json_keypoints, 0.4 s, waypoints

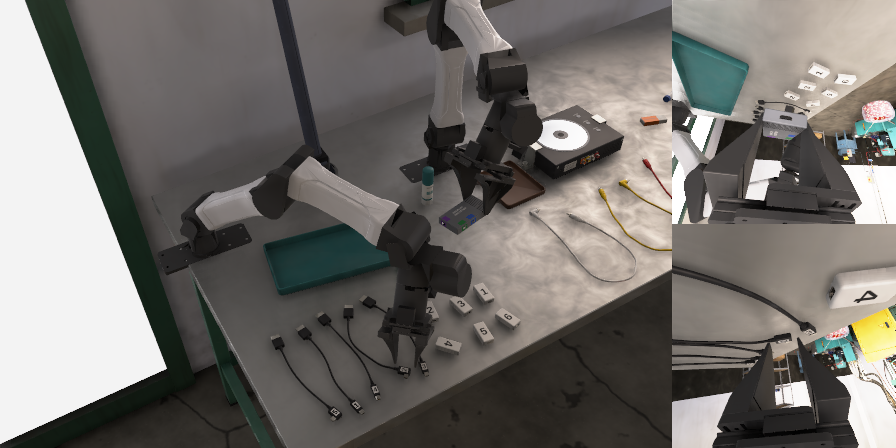R 535 -66 23, 47 -40 -79, 65 76 1, 34. L 370 183 161, 18 -54 -82, 97 22 7, 49. Camera 1173 -442 1056, -67 28 -68, 43 90 -6
{"right": {"points": [478.7, -18.7, 117.6, 517.4, -86.7, 22.6, 552.6, -46.0, 23.1]}, "left": {"points": [348.5, 247.7, 259.8, 403.6, 190.6, 163.4, 336.2, 175.3, 158.8]}}

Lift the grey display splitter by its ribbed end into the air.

{"right": {"points": [479.5, -17.9, 112.6, 517.8, -86.2, 17.8, 553.5, -46.0, 18.5]}, "left": {"points": [348.6, 247.8, 259.7, 398.9, 189.6, 162.9, 341.2, 176.5, 159.0]}}
